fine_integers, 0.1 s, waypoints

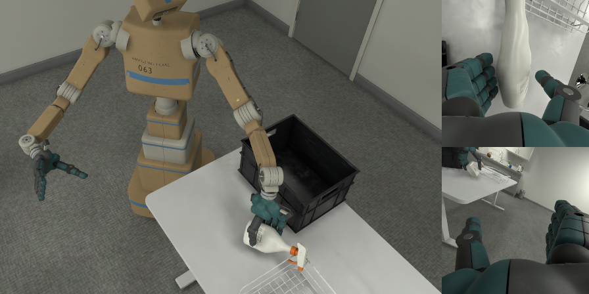R 640 -274 124, 56 82 -7, 78 -50 37, 156, tips 0 -96 181, 43 93 184, 14 93 184, -14 93 184, -43 93 184. L 695 587 79, 39 2 -92, 78 -54 32, 91, tips 0 60 180, 43 -57 183, 14 -57 183, -14 -57 183, -43 -57 183. Camera 1491 508 1458, -66 -9 -75, -17 98 4
64006,-27389,12442,-16018,-12757,-18219,15640,0,-9583,18063,4274,9286,18368,1425,9286,18368,-1424,9286,18368,-4273,9286,18368,69523,58687,7933,25577,14063,5289,9070,0,5960,18016,4273,-5690,18329,1425,-5690,18329,-1424,-5690,18329,-4273,-5690,18329

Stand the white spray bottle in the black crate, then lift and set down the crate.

63984,-27391,12493,-16001,-12751,-18234,15640,0,-9581,18064,4273,9284,18368,1424,9284,18368,-1425,9284,18368,-4273,9284,18368,69717,58721,7491,25582,14097,5346,9072,0,6030,18014,4273,-5645,18329,1424,-5645,18329,-1424,-5645,18329,-4273,-5645,18329
